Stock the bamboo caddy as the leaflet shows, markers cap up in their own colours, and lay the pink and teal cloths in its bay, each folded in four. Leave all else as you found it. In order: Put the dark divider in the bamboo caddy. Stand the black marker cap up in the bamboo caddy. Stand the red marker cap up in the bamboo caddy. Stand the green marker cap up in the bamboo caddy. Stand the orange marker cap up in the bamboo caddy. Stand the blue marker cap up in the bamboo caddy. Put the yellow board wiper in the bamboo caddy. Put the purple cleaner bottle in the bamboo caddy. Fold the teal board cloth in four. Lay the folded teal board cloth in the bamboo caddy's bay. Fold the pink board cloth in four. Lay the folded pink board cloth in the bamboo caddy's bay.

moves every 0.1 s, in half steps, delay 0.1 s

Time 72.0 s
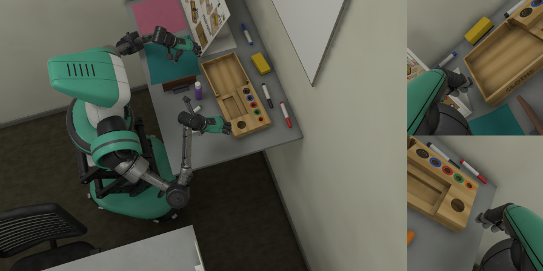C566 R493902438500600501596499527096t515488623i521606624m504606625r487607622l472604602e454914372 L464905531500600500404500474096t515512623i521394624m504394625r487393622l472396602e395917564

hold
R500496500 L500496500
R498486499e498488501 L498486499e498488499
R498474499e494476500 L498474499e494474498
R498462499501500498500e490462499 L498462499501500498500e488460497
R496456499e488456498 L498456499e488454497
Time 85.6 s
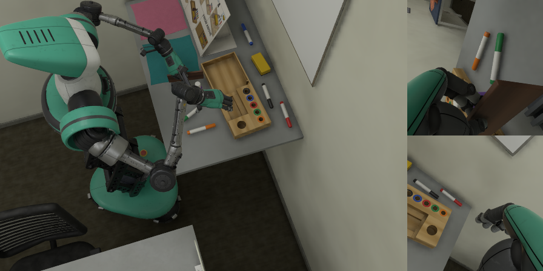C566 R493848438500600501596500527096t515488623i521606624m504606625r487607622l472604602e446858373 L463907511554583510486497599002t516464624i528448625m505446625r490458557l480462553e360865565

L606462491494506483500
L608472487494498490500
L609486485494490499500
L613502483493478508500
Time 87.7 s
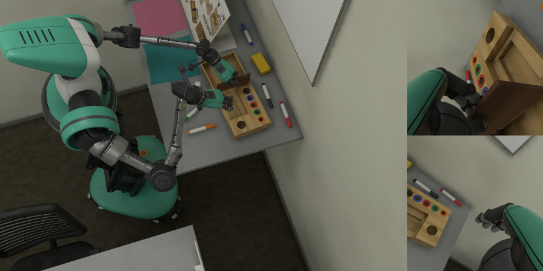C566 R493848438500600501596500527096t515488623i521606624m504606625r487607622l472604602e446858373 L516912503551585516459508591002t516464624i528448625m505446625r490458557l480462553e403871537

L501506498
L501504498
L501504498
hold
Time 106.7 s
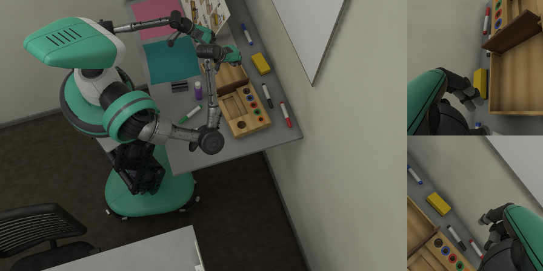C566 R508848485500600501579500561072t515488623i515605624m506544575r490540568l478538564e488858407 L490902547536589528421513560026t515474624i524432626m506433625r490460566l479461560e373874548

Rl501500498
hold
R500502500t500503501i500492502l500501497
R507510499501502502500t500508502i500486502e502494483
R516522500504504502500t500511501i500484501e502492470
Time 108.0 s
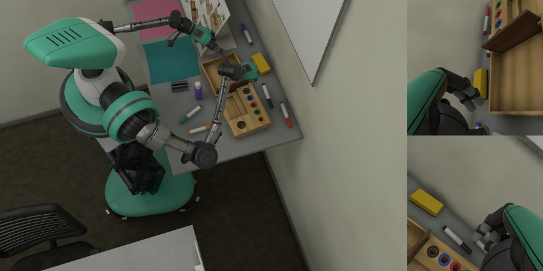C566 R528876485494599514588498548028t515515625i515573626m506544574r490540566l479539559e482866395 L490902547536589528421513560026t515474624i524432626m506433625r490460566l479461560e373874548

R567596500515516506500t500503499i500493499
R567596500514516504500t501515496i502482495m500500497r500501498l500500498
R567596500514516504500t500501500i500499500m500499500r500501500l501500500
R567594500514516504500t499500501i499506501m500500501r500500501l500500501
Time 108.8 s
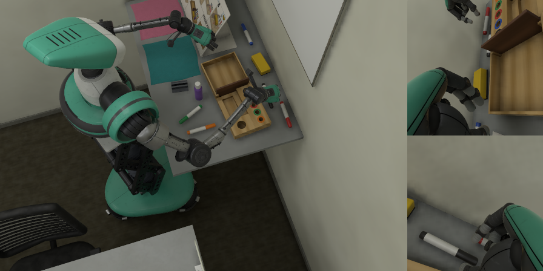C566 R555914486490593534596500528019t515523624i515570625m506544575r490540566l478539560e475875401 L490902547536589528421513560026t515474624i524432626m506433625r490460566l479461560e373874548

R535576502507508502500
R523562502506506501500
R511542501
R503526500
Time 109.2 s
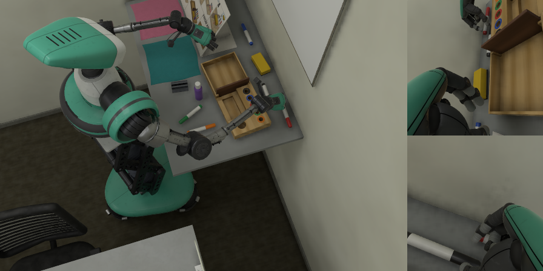C566 R562928487490591540597501523019t515523624i515571625m506544575r490540566l478539560e476875409 L490902547536589528421513560026t515474624i524432626m506433625r490460566l479461560e373874548

R500512500
hold
hold
hold
hold
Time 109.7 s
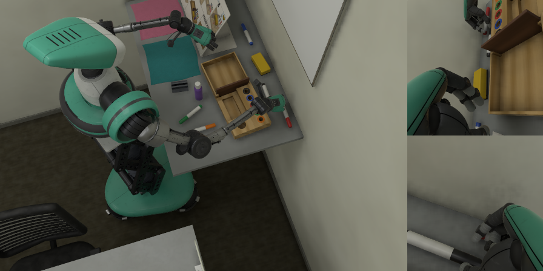C566 R562930487491591540597500523019t515523624i515571625m506544575r490540566l478539560e475875410 L490902547536589528421513560026t515474624i524432626m506433625r490460566l479461560e373874548

hold
R498498501
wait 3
R501502504
R499504508
R499506511
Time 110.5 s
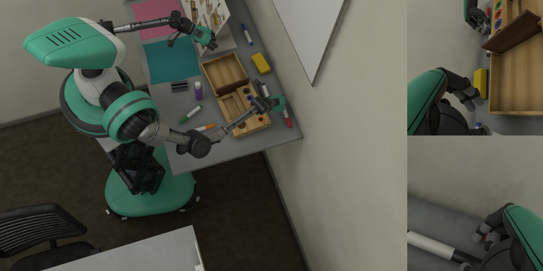C566 R562931487491591540597500523019t515523624i515571625m506544575r490540566l478539560e475875410 L490902547536589528421513560026t515474624i524432626m506433625r490460566l479461560e373874548

R500504510
hold
R500500503
hold
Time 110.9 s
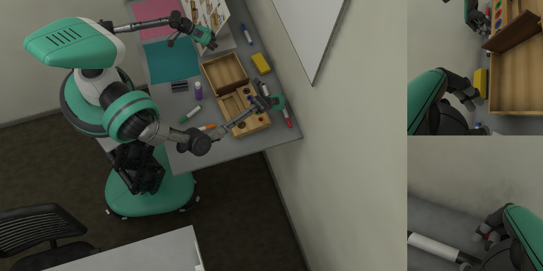C566 R562932489491591540597500523019t515523624i515571625m506544575r490540566l478539560e476875412 L490902547536589528421513560026t515474624i524432626m506433625r490460566l479461560e373874548

hold
R500502500
R500506500
R499510498
R499512498
R499512498
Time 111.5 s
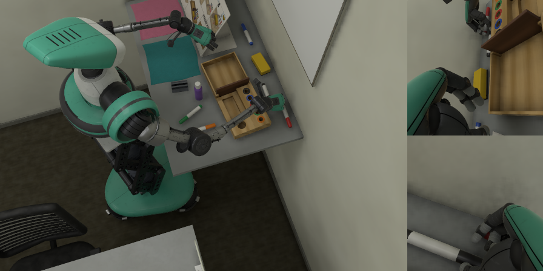C566 R562932489491591540597500523019t515523624i515571625m506544575r490540566l478539560e475875413 L490902547536589528421513560026t515474624i524432626m506433625r490460566l479461560e373874548

R498512501
R500510500
R500512500
R500500500
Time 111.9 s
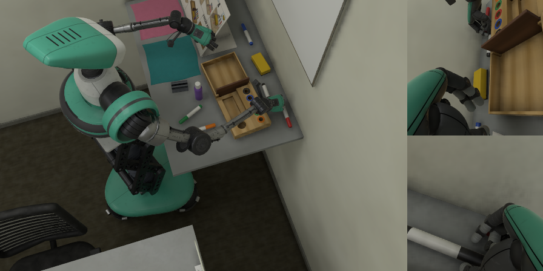C566 R562935489491591540597500523019t515523624i515571625m506544575r490540566l478539560e475875414 L490902547536589528421513560026t515474624i524432626m506433625r490460566l479461560e373874548

hold
R500500500
hold
hold
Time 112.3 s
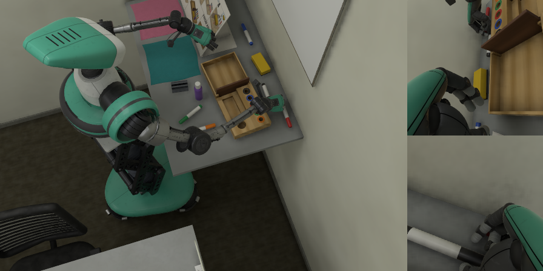C566 R562935489491591540597500523019t515523624i515571625m506544575r490540566l478539560e475875414 L490902547536589528421513560026t515474624i524432626m506433625r490460566l479461560e373874548

hold
R496500498t500502500i500498500
R494500499t500504500i500496500
R493500498
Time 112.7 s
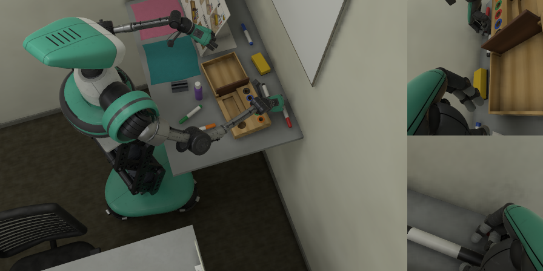C566 R562935489491591540597500523019t516523624i515571625m506544575r490540566l478539560e475875413 L490902547536589528421513560026t515474624i524432626m506433625r490460566l479461560e373874548

R493500498t500504500i500496500
Ri500495500
Rt499503500
Rt499503500i500495500
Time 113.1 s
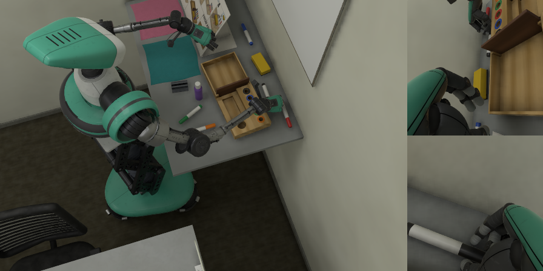C566 R560935489491591540597500523012t516528624i516566625m506544574r490540566l478539560e474876412 L490902547536589528421513560026t515474624i524432626m506433625r490460566l479461560e373874548

Rt499503500i500495500
Rt500503500i500495500
Rt500504500i501494500
Rt500507498i501492497m500500499r500500499l501500499
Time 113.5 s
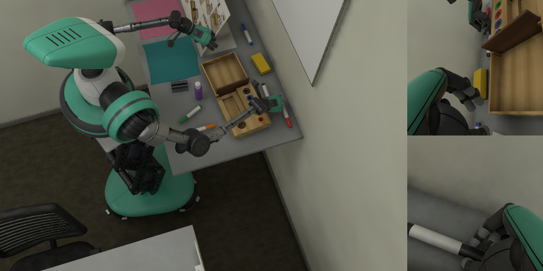C566 R560935489491591540597500523007t515530624i515561626m506544574r490540566l478539560e474876412 L490902547536589528421513560026t515474624i524432626m506433625r490460566l479461560e373874548

Rt502516494i503484493m500500497r500500497l501500497
Rt502520493i503481492
Rt501513496i502489496m500500497r500500497l501500497
Rt501510497i501493498m500500497r500500497l501500497
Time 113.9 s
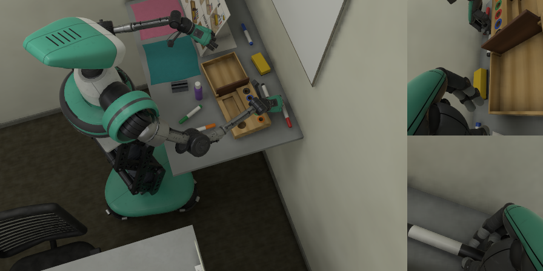C566 R560935489491591540597500523005t515531624i516558625m506544573r490540565l479539558e474876412 L490902547536589528421513560026t515474624i524432626m506433625r490460566l479461560e373874548

Rm500500497r500500497
Rm500500497r500500497l500500498
Rm500500497r500500497l500500498
hold
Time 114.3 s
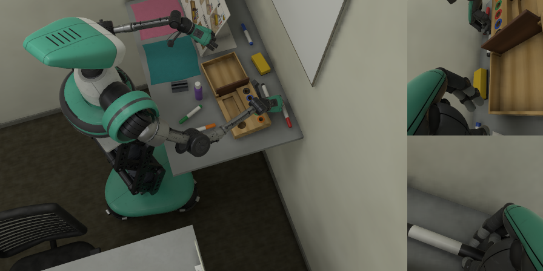C566 R560935489491591540597500523005t515531624i516559625m506544569r490540561l479539555e474876412 L490902547536589528421513560026t515474624i524432626m506433625r490460566l479461560e373874548

Ri501491497m500500498l501499500
hold
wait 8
R500492500
R500482500
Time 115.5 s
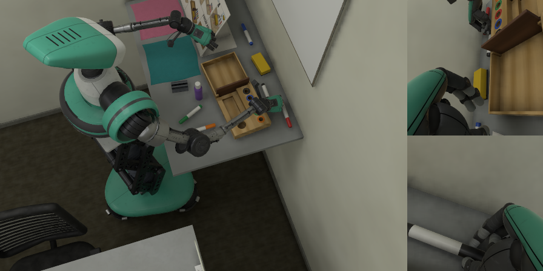C566 R560935489491591540597500523006t515531624i516559625m507544566r491540559l480539554e474876412 L490902547536589528421513560026t515474624i524432626m506433625r490460566l479461560e373874548

R500466500
R498454501499500498500
R495438504492496494500
R491426508484494490500
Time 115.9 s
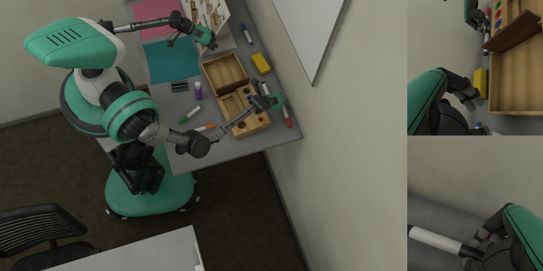C566 R560929489491591539597500523005t515531624i516559625m507544566r491540559l480539554e474876410 L490902547536589528421513560026t515474624i524432626m506433625r490460566l479461560e373874548

R483418514475490485500
R477414519466486481500
R471410524460482476500
R468410524454482473500
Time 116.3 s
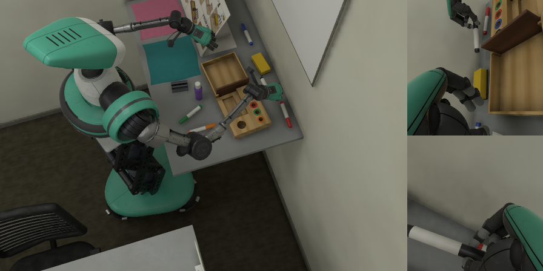C566 R557914490499597524595494529005t515531624i516559625m507544566r491540559l480539554e476874408 L490902547536589528421513560026t515474624i524432626m506433625r490460566l479461560e373874548

R465412523453482471500
R462416523453482471500
R458418524453480471500
R455424524452480472500
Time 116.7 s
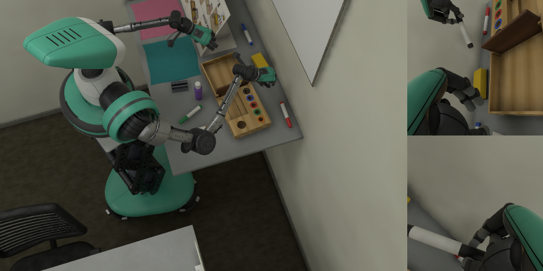C566 R551897493517598494589487543005t515531624i516559625m507544566r491540559l480539554e480870412 L490902547536589528421513560026t515474624i524432626m506433625r490460566l479461560e373874548

R455436521452482472500e520472530
R455454521452482472500
R457480517454482473500
R457504514454480473500
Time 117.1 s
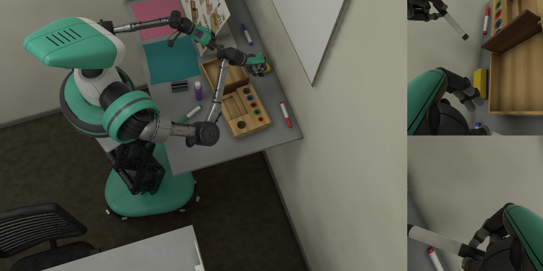C566 R543884496538586467580487558005t515531624i516559625m507544566r491540559l480539554e484865417 L490902547536589528421513560026t515474624i524432626m506433625r490460566l479461560e373874548

R460530512453480471500
R462548510454482473500
R466558509459484474500
R469558507465486479500
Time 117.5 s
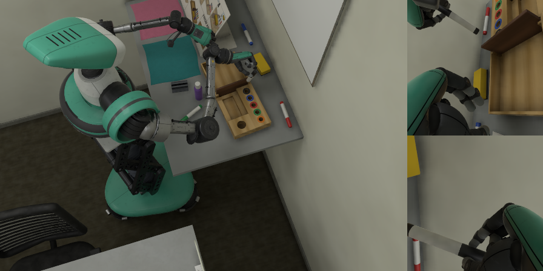C566 R536887498559563449570493572005t515531624i516559625m507544566r491540559l480539554e483866421 L490902547536589528421513560026t515474624i524432626m506433625r490460566l479461560e373874548

R478554505475490485500
R484546503484492490500
R494532499491496495500
R497522500
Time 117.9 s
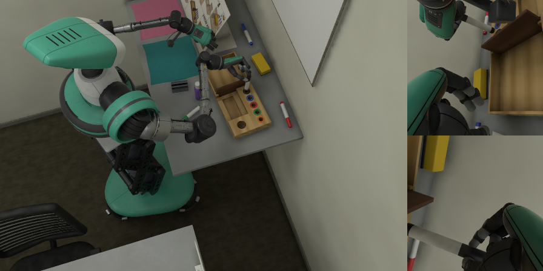C566 R532898499569545443564500577005t515531624i516559625m507544566r491540559l480539554e480869423 L490902547536589528421513560026t515474624i524432626m506433625r490460566l479461560e373874548

hold
hold
hold
hold
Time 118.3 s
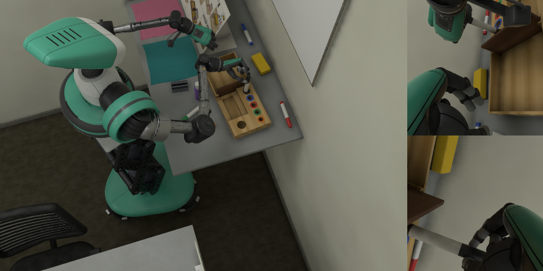C566 R531900499570543443563501578005t515531624i516559625m507544566r491540559l480539554e479870424 L490902547536589528421513560026t515474624i524432626m506433625r490460566l479461560e373874548

hold
R502500499
R500500497
hold
hold
R500498500
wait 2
R500502500
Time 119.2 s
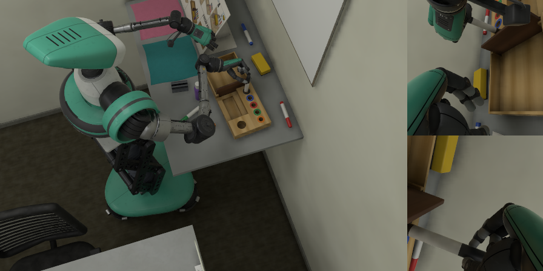C566 R531900499570543443563501578005t515531624i516559625m507544566r491540559l480539554e479870423 L490902547536589528421513560026t515474624i524432626m506433625r490460566l479461560e373874548

R500506503
R500508503e501496504
R500506503
hold
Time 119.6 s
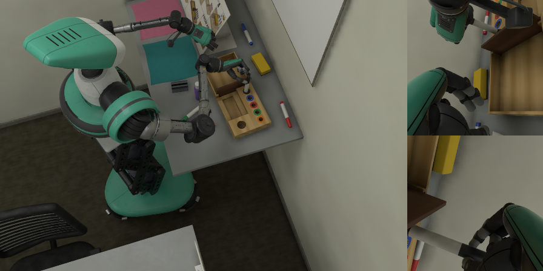C566 R532901500570543443563501577005t515531624i516559625m507544566r491540559l480539554e479870424 L490902547536589528421513560026t515474624i524432626m506433625r490460566l479461560e373874548

R498502501
hold
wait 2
R503500500
R507498502
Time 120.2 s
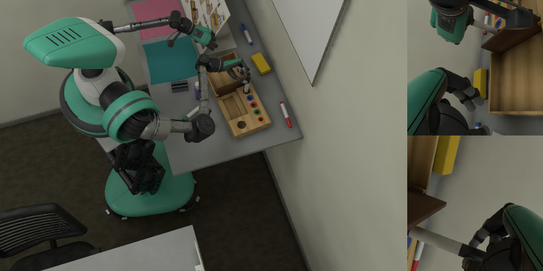C566 R531902500570543443563501578005t515531624i516559625m507544566r491540559l480539554e479869424 L490902547536589528421513560026t515474624i524432626m506433625r490460566l479461560e373874548

R508498504
R505500503
R503504500
R500506500
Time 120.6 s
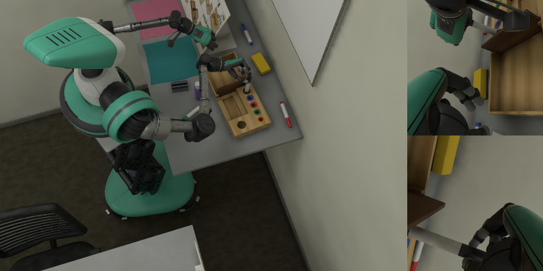C566 R533902500570543443563501578005t515531624i516559625m507544566r491540559l480539554e479869425 L490902547536589528421513560026t515474624i524432626m506433625r490460566l479461560e373874548

R499510498
R500512500
R500512500
R500512500
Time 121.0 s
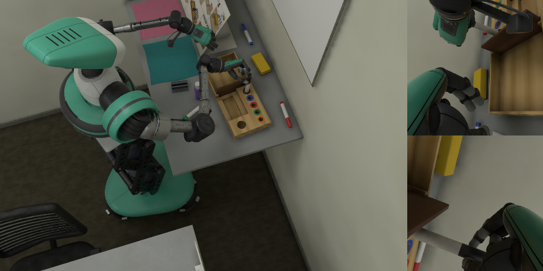C566 R533904500570543443563501577005t515531624i516559625m507544566r491540559l480539554e479869425 L490902547536589528421513560026t515474624i524432626m506433625r490460566l479461560e373874548

R499512498
R499512498
R498512501
R498512501
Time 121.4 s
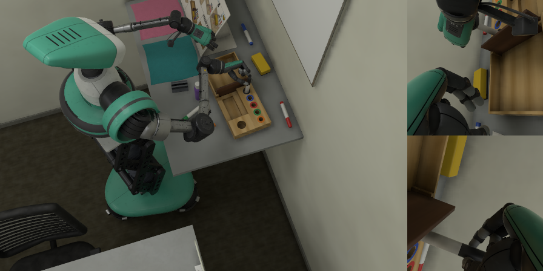C566 R533906500570543443563501577005t515531624i516559625m507544566r491540559l480539554e478870425 L490902547536589528421513560026t515474624i524432626m506433625r490460566l479461560e373874548

R500512500
R500510500
R500510500
R500512500
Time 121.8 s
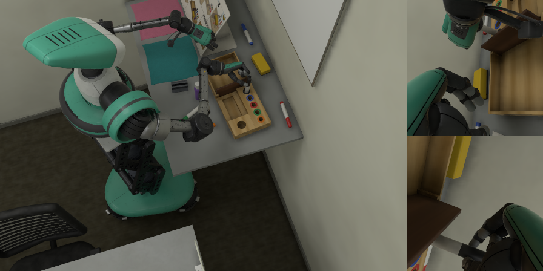C566 R533909500570543443563501577005t515531624i516559625m507544566r491540559l480539554e478871426 L490902547536589528421513560026t515474624i524432626m506433625r490460566l479461560e373874548

R499512498
R499512498
R499512498
R500498500
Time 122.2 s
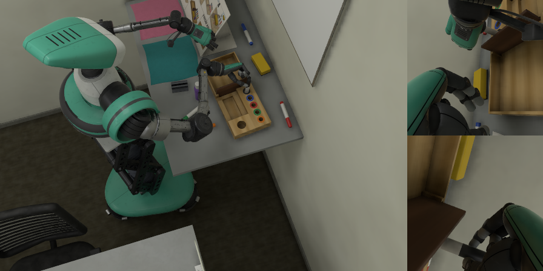C566 R533911500570543443563500577005t514531624i516559625m507544566r491540559l480539554e477871426 L490902547536589528421513560026t515474624i524432626m506433625r490460566l479461560e373874548

hold
hold
hold
hold
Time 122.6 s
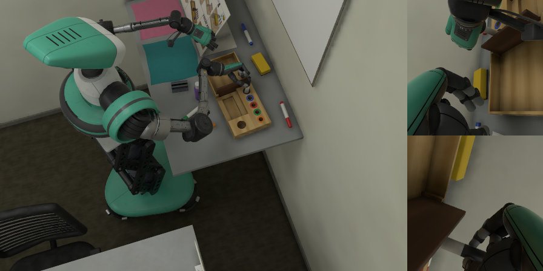C566 R533910500570543443563501577005t515531624i516559625m507544566r491540559l480539554e477871426 L490902547536589528421513560026t515474624i524432626m506433625r490460566l479461560e373874548

hold
Rt501506498i501495498l500499500
Rt500501500i500499500l500500501
Rt500499500i500501500l500501500
Rt500498500i500501500l500501500
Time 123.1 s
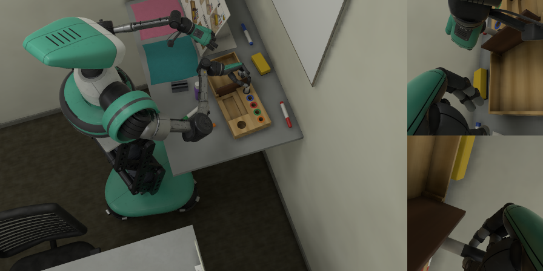C566 R533910500570543443563501577005t515531624i516560625m507544566r491540559l479538554e477871426 L490902547536589528421513560026t515474624i524432626m506433625r490460566l479461560e373874548

Rt500498500i500502500
Rt500498500i499503500
Rt500493500i499509500m500500502r500500502l500500502
Rt500495500m500501503r500500504l500500503
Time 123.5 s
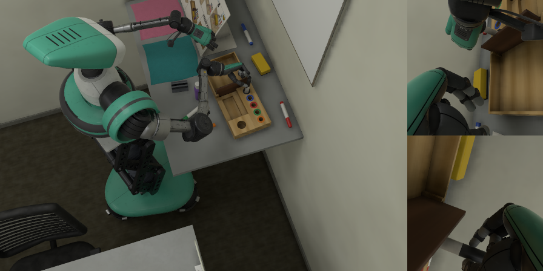C566 R533910500570543443563501577009t514529624i516562625m507544566r491540559l479539554e477871426 L490902547536589528421513560026t515474624i524432626m506433625r490460566l479461560e373874548

Rm500501504r500499503l500500503
Rt501499500m500501503r500500502l500500503
Ri500501500r500500502
Rm500500502
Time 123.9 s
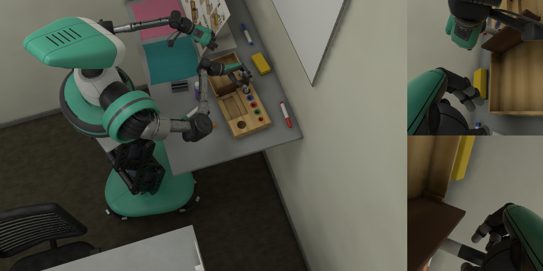C566 R533910500570543443563501577018t514524624i515570625m507545569r491539562l479539557e477871426 L490902547536589528421513560026t515474624i524432626m506433625r490460566l479461560e373874548

Rr500500502l500500502
Rr499500502
R500498500m500500502
R497492503
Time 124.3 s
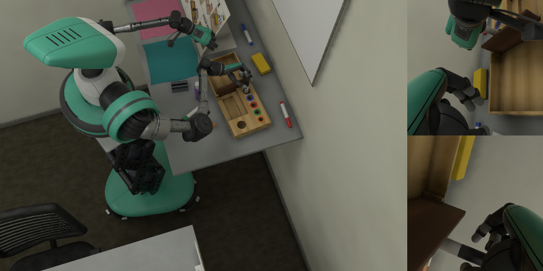C566 R533910500570543443563501577019t515523624i515571625m507545572r490540565l478539560e477871426 L490902547536589528421513560026t515474624i524432626m506433625r490460566l479461560e373874548

R494484505m500499501r500501501
R489476509m499499501
R489470506503502500500
R496470501508504504500
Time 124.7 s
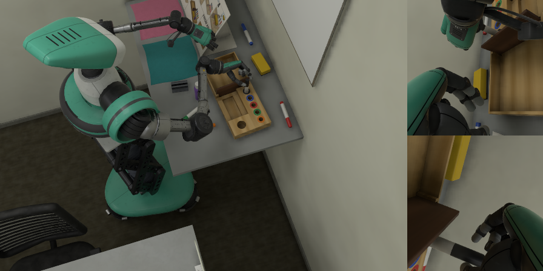C566 R531907502570543443563501578019t515523624i515571625m506544573r490540566l478539560e477871426 L490902547536589528421513560026t515474624i524432626m506433625r490460566l479461560e373874548

R511478488518508509500m500500501
R533490471527512514500
R550504454535514518500
R566514441543518521500
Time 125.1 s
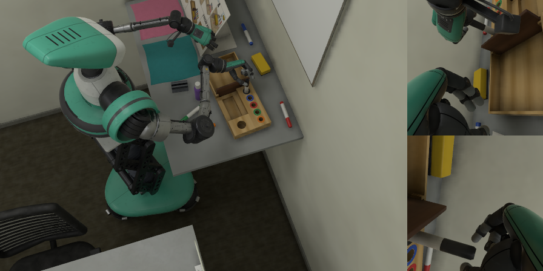C566 R533904500564553445567496574019t515523624i515571625m506544574r490540566l478539560e479870423 L490902547536589528421513560026t515474624i524432626m506433625r490460566l479461560e373874548

R571520435547520523500
R574522432549520525500e510492430
R574522432549518525500
R575522431547520523500
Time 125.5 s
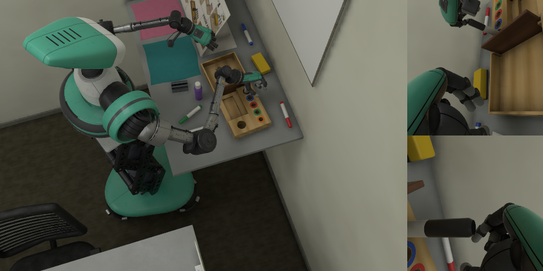C566 R548909486545580461578485560019t515523624i515571625m506544574r490540566l478539560e480870410 L490902547536589528421513561026t515474624i524432626m506433625r490460566l479461560e373874548

R572524431549520525500
R572526431549520525500
R573524428549520525500
R573526428547520523500
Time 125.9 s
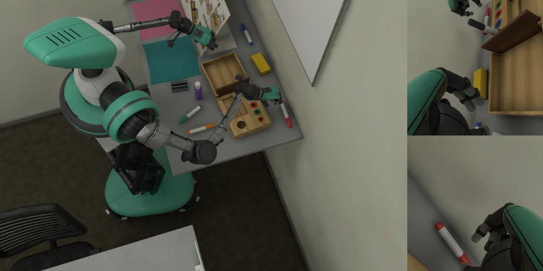C566 R562915473526595486589482543019t515523624i515571625m506544574r490540566l478539560e480868399 L490902547536589528421513560026t515474624i524432626m506433625r490460566l479461560e373874548

R570528430546518522500
R562534439542516520500
R549538450534514516500
R535540467523510512500
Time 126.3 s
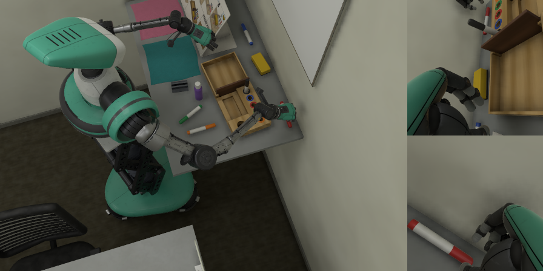C566 R575921461511598514595486526019t515523624i515571625m506544574r490540566l478539560e481867393 L490902547536589528421513560026t515474624i524432626m506433625r490460566l479461560e373874548

R519536479513506507500
R508528491507504502500
R503518497
R500510500500500500500
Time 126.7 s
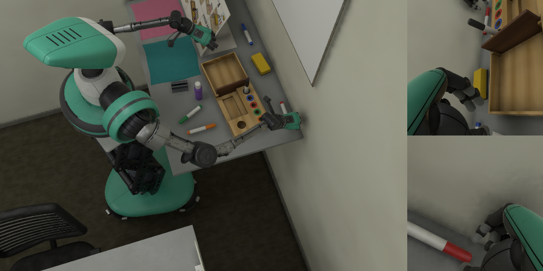C566 R578927458507597523597488521019t515523624i515571625m506544574r490540566l478539560e481867396 L490902547536589528421513560026t515474624i524432626m506433625r490460566l479461560e373874548

hold
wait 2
R498500501
R498504504
R498508507
